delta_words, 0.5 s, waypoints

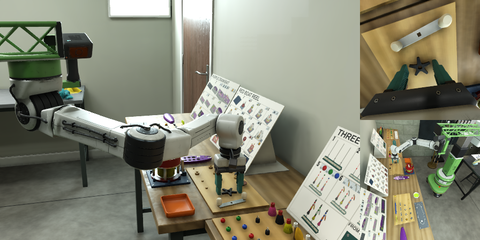R 161 542 1049, 0 100 0, -99 0 -15, 62. Base. Camera 564, 0 27 96, 100 1 0

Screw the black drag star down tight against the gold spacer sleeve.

R up 1 close 21 B500500500
